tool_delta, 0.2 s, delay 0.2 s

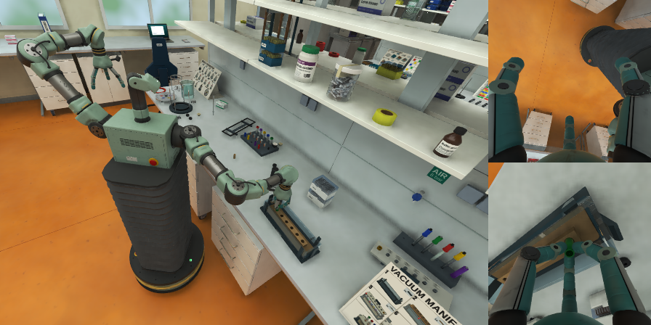R 287 927 760, 0 100 -1, 57 0 82, 11, tips 0 -13 146, 11 7 146, -12 6 146. L -704 537 1226, 0 100 0, 100 0 -8, 142, tips 0 82 147, 71 -41 147, -71 -41 147. Base. Camera 1903, 7 64 76, 99 -11 0

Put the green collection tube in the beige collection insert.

R500500500500500500509t500495500i504502500m496503499 L500500500 B500500500
